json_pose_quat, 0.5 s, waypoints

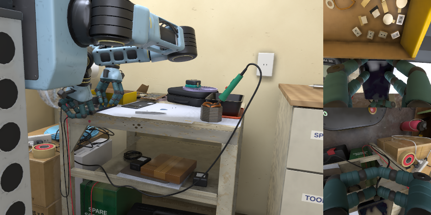R 296 16 607, 15 28 -95, 11 95 30, 0, tips 19 -4 110, 19 6 111, -19 7 109, -19 -9 109. L 486 -16 639, -19 2 -98, -12 -99 0, 31, tips 19 23 131, 19 -24 131, -19 -23 131, -19 23 131. Base. Camera -526 -528 841, 94 27 -19, 28 -96 3
{"right": {"position": [0.296, 0.016, 0.607], "rotation": [0.069, 0.068, 0.985, 0.145], "gripper": 0.000, "thumb": [0.019, -0.004, 0.110], "index": [0.019, 0.006, 0.111], "middle": [-0.019, 0.007, 0.109], "ring": [-0.019, -0.009, 0.109]}, "left": {"position": [0.486, -0.016, 0.639], "rotation": [0.005, -0.993, 0.062, 0.096], "gripper": 0.031, "thumb": [0.019, 0.023, 0.131], "index": [0.019, -0.024, 0.131], "middle": [-0.019, -0.023, 0.131], "ring": [-0.019, 0.023, 0.131]}, "base": [0.000, 0.000, 0.000]}

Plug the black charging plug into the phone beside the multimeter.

{"right": {"position": [0.304, 0.014, 0.605], "rotation": [0.066, 0.069, 0.985, 0.145], "thumb": [0.019, 0.007, 0.100], "index": [0.019, -0.011, 0.094], "middle": [-0.019, -0.007, 0.096], "ring": [-0.019, 0.006, 0.096]}, "left": {"position": [0.484, -0.015, 0.631], "rotation": [0.006, -0.994, 0.062, 0.096], "gripper": 0.029, "thumb": [0.018, 0.023, 0.131], "index": [0.019, -0.023, 0.131], "middle": [-0.019, -0.026, 0.133], "ring": [-0.019, 0.026, 0.132]}}
